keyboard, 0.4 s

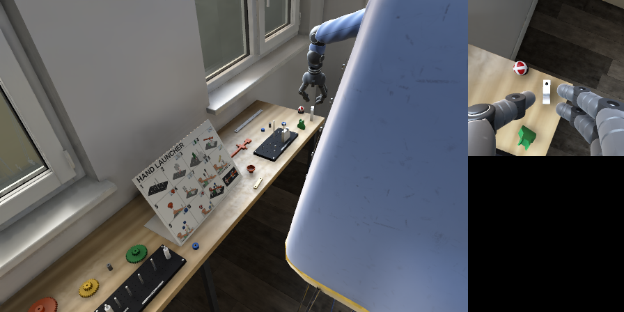R 351 823 1483, 7 97 23, 95 1 -31, 31, tips 0 -27 176, 15 26 178, -15 26 178. Base. Camera 1701, -5 62 78, 100 8 0

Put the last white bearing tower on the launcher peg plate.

> d2 f4 w3
